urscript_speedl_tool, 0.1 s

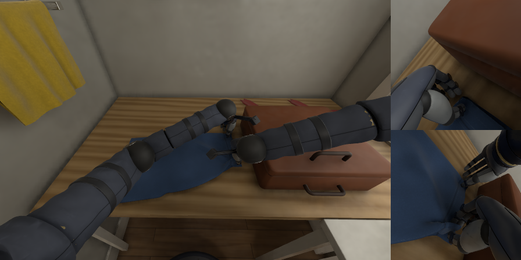R 166 479 341, 20 98 0, 1 0 100, 12, tips 15 36 123, 21 63 125, 4 64 125, -12 61 122, -28 63 109. L 158 480 493, 0 100 0, -42 0 -91, 19, tips 15 -31 124, 21 -63 125, 4 -66 125, -13 -62 122, -28 -64 110. Base. Head 6 43. Camera 1298, 0 68 73, 100 0 0

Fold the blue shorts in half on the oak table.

speedl(in_tool([0.000, 0.000, 0.000, 0.00, 0.00, 0.00]), a=5) # right
rq_move(232) # right
set_thumb([0.006, 0.075, -0.022]) # right
set_index([-0.001, -0.041, -0.006]) # right
set_middle([0.000, -0.019, 0.003]) # right
set_ring([0.000, 0.000, 0.000]) # right
set_little([0.000, 0.000, 0.000]) # right
speedl(in_tool([0.000, 0.000, 0.000, 0.00, 0.00, 0.00]), a=5) # left
rq_move(217) # left
set_thumb([0.002, -0.023, -0.013]) # left
set_index([0.000, 0.000, 0.000]) # left
set_middle([0.000, -0.029, 0.000]) # left
set_ring([0.000, 0.018, 0.001]) # left
set_little([-0.001, 0.012, 0.000]) # left
set_base([0.000, 0.000, 0.00])
set_head([0.00, 0.00])
